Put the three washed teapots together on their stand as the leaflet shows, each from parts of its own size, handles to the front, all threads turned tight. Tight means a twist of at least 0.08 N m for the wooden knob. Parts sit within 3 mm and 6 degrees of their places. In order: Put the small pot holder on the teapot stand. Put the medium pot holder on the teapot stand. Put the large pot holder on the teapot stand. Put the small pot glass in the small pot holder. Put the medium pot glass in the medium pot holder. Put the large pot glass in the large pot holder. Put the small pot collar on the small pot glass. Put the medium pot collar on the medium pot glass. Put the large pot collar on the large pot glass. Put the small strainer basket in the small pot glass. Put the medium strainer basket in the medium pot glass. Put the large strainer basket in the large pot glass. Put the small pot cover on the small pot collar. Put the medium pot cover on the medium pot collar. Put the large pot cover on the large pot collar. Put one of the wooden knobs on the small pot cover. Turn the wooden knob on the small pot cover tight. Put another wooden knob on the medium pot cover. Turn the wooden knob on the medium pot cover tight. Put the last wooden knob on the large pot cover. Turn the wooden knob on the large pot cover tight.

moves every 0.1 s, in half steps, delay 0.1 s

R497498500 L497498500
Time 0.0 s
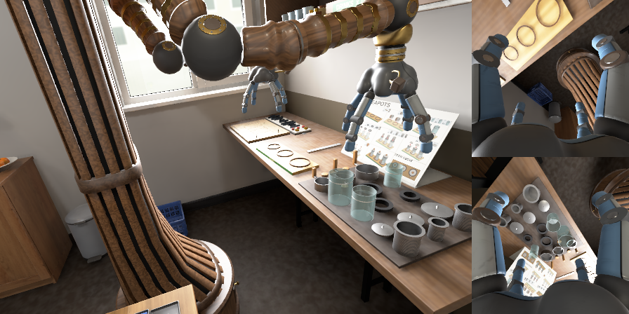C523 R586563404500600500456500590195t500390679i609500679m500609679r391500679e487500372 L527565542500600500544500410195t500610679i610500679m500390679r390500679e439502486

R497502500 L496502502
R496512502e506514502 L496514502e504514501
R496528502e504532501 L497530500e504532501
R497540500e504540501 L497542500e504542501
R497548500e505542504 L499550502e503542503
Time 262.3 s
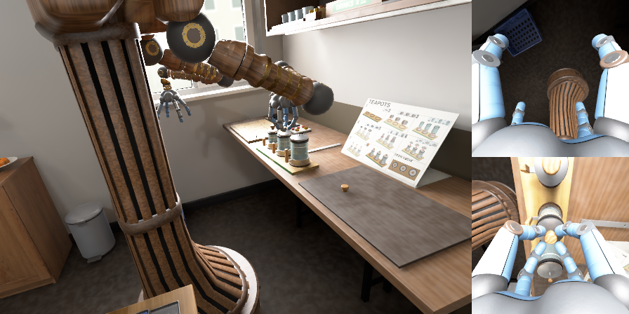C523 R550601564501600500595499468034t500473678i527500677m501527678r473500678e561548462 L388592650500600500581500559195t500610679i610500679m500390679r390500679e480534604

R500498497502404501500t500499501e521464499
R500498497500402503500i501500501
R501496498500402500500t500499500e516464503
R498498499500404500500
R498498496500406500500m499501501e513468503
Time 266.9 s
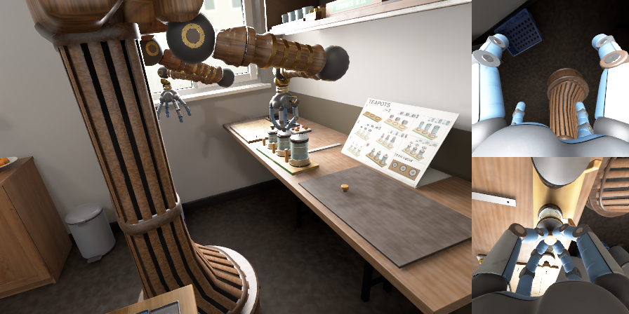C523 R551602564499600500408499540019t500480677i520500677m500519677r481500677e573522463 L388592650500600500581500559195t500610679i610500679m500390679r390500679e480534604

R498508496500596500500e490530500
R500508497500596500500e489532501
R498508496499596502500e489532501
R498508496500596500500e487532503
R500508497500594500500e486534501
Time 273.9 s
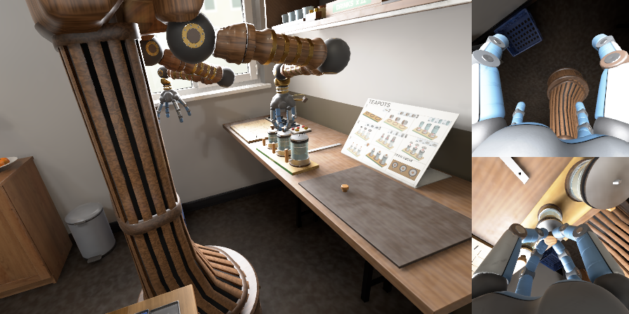C523 R551602565499600500403499477020t500481677i520499677m500520677r481500677e574516464 L388592650500600500581500559195t500610679i610500679m500390679r390500679e480534604

R498506496500596500500
R498506496500594500500e493524502
R497508497500594500500
R497508497500596500500e492526501
R498506496500596500500r529501481e492526501
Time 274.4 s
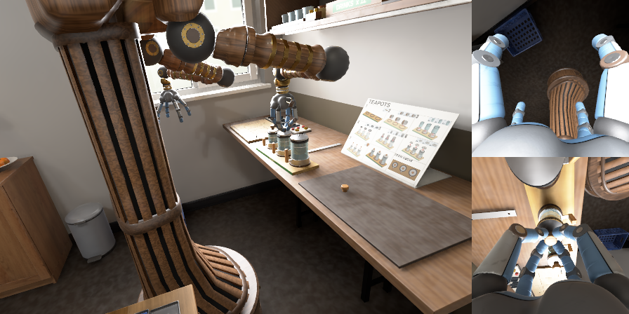C523 R551602564500600500422499562020t500481677i520499677m500520677r480500677e573522462 L388592650500600500581500559195t500610679i610500679m500390679r390500679e480534604

R498506499500596500500
R498506499500596500500e489532501
R497506497500594500500
R497506497500594500500e490530500
R498506499500596500500
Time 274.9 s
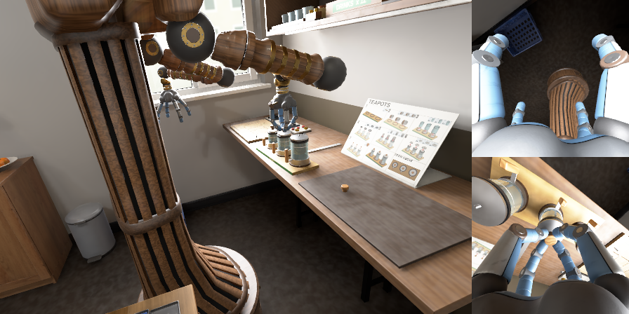C523 R551602564500600500501500600020t500481677i520499677m500520677r480500677e571529462 L388592650500600500581500559195t500610679i610500679m500390679r390500679e480534604

R500506497500596500500e487532500
R500506497500596500500
R497508497500596500500e484534500
R498506499501596498500e483532502
R498506499501598498500
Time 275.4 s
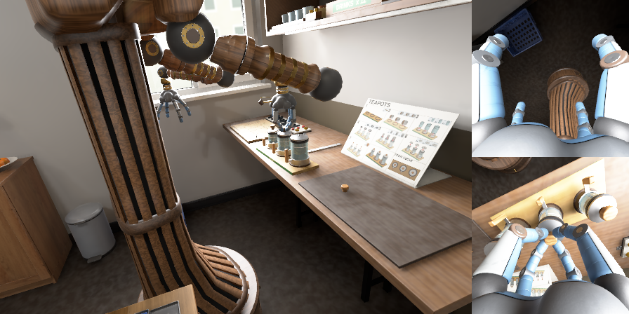C523 R551603564500600500580500560020t500481677i520499677m500520677r480500677e568537461 L388592650500600500581500559195t500610679i610500679m500390679r390500679e480534604

R498508499500600500500e479538503
R498506496500600500500e481536505
R498506496500600500500
R498506499500598500500e476536506
R500506497498586499500
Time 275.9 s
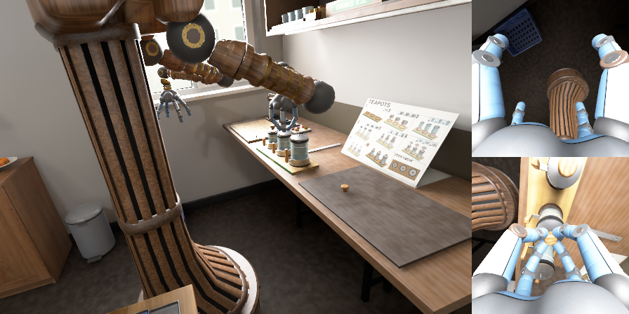C523 R551603564500600500595500469020t500481677i520499677m500520677r480500677e562547461 L388592650500600500581500559195t500610679i610500679m500390679r390500679e480534604

R498506496500568497500t500517490i477501486m500476485r524500485
R498504496501540498500t500507496i491500495m500490495r510500495
R500500497500514500500t500499500i501500500m500501500r499500500
R500498497t500499500r499500500
R500494497t500499500i501500500m500501500r499500500
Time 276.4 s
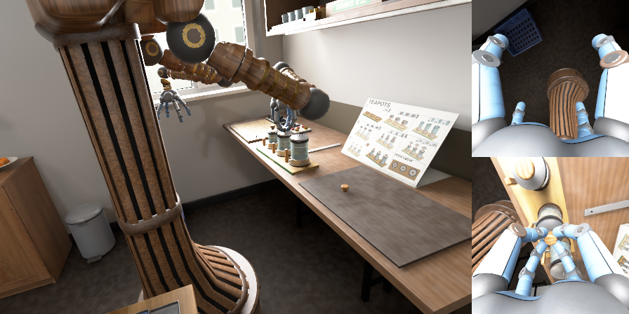C523 R551602564500600500575500433023t500479678i522499678m500522678r479500678e559552462 L388592650500600500581500559195t500610679i610500679m500390679r390500679e480534604

R498494496t500498500i501500500m500502500r498500500
R497494497500498500500t500497499i503500499m500503499r497500499
R497496497500478500500e510482503
R500498497500450500500t500498500i502500500m500502500r497500500
R503498497500426500500t500497501i503501501m500502501r497500501
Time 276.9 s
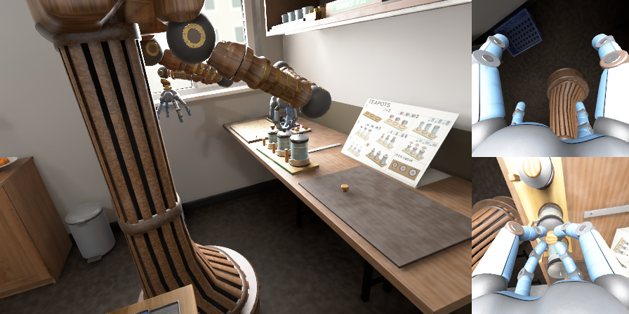C523 R551602564501600500583499444030t500475677i525499677m500525677r476500677e560550462 L388592650500600500581500559195t500610679i610500679m500390679r390500679e480534604

R500498497500410500500i503501502m500503502r497500502e520466498
R500498497502404501500t500497501r497500501
R500498497502402501500t500498501r498500501e521464499
R500498497500402500500i501500500
R500496497500402500500m500501500e516464503
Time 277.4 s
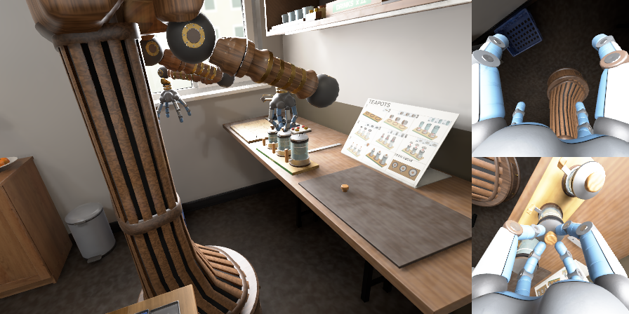C523 R551602564501600500596499529036t500472678i528500679m500528679r472500679e565542461 L388592650500600500581500559195t500610679i610500679m500390679r390500679e480534604

R500498497500404500500
R500498497500406500500e513468503
R500498497500406503500
R500498497499408502500e509472508
R500498497500408500500
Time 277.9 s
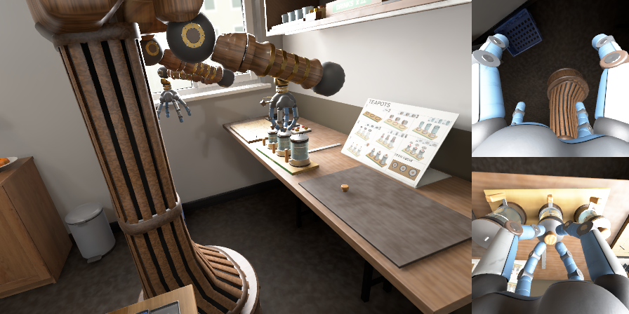C523 R551602564500600500534500594038t500471679i529500678m500529679r472500679e569532461 L388592650500600500581500559195t500610679i610500679m500390679r390500679e480534604

R497498497500406500500e509472505
R498498496500406500500
R500498497500408500500e506474508
R500498497500408500500
R500498497502406501500e505476507
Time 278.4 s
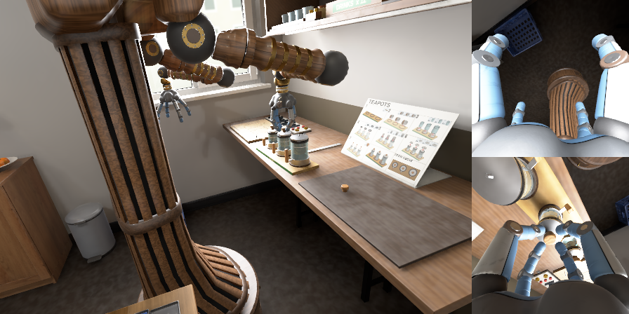C523 R551602564500600500447500585038t500471679i529500678m500529679r472500679e572525462 L388592650500600500581500559195t500610679i610500679m500390679r390500679e480534604

R500498497499406502500
R500498497500408500500
R497498497500408500500e502480510
R498498496500406500500
R500498497502406501500
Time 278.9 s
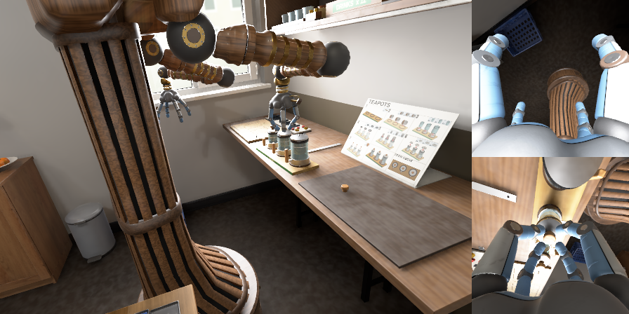C523 R551602564500600499400500509038t500471679i529500678m500529679r472500679e573518463 L388592650500600500581500559195t500610679i610500679m500390679r390500679e480534604

R500498497502408501500e502482507
R500498497500408500500
R498498499501406498500
R500498497500406500500e501484506
R501498496500408500500t500501500i499500500m500498500r502500500
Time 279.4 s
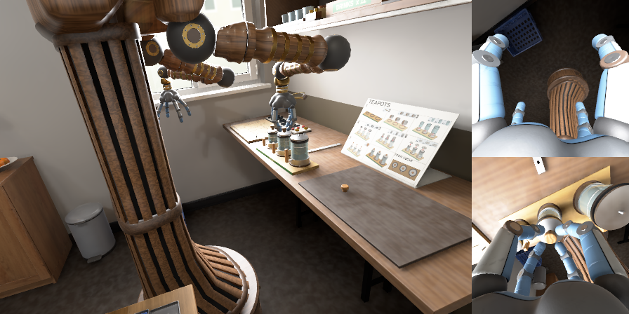C523 R550602564500600499432499427038t500471679i529500678m500529679r472500679e574514464 L388592650500600500581500559195t500610679i610500679m500390679r390500679e480534604

R500498497500418500500t500507500i494500500m500493500r507500500
R500498497502434501500t500512500i489500500m500488500r511500500e501490506
R500500497502460501500t500502499i497500499m500497498r504500498
R500502497500486500500t500508496i487500494m500487493r514500493
R498506496t500516490i476500485m501476485r524500485
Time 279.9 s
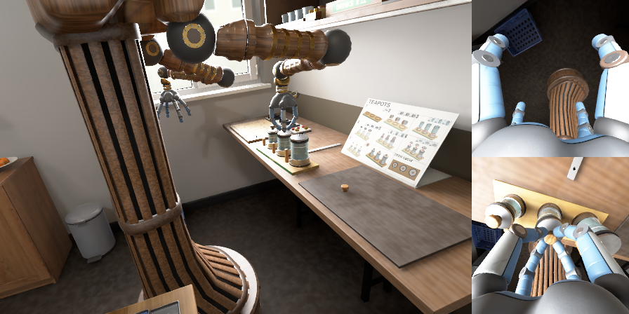C523 R551602564500600499485499401024t500478678i522500678m500522678r479500678e575510465 L388592650500600500581500559195t500610679i610500679m500390679r390500679e480534604

R500508497t500522487i469500480m500468480r531500480
R500510497
R498514496m500470481
R498514496500500500500
R500514497i470500480m500470480r530500480
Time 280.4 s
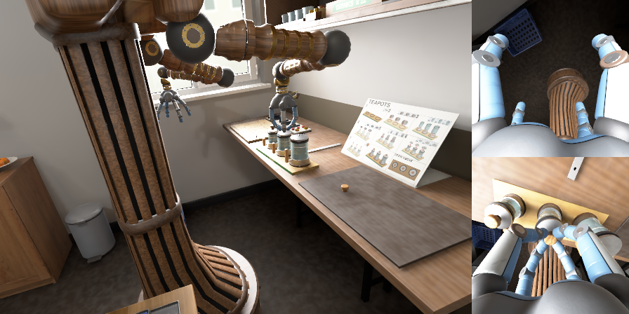C523 R551602564500600499486500401020t500480677i520500677m500520677r481500677e575510465 L388592650500600500581500559195t500610679i610500679m500390679r390500679e480534604

hold
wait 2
R498516496500506500500
R498516496500528500500
R498516496500552500500
R500516497500574500500e495520503
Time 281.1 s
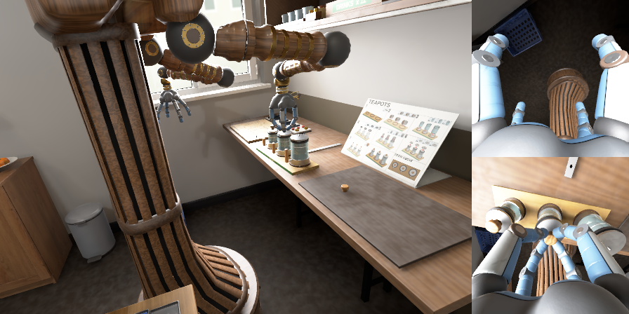C523 R551602564500600500471500404019t500480677i520500677m500520677r481500677e574511465 L388592650500600500581500559195t500610679i610500679m500390679r390500679e480534604

R498516496500590500500e495520503
R498516496500596500500e494526501
R498516496499596502500e494530498
R498516496499596502500e493530499
R498516496500596500500e493530499
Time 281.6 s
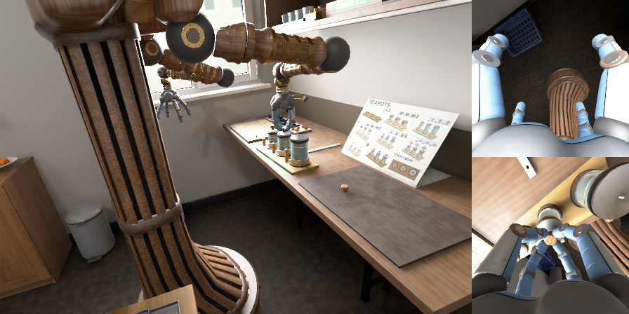C523 R551603565500600500409499459019t500480677i520499677m500520677r481500677e574515464 L388592650500600500581500559195t500610679i610500679m500390679r390500679e480534604

R498516496500594500500e493530499
R498516496499594502500e493530499
R498516496499596502500e491532498
R498516496500596500500e491532498
R497516495500596500500e490534500
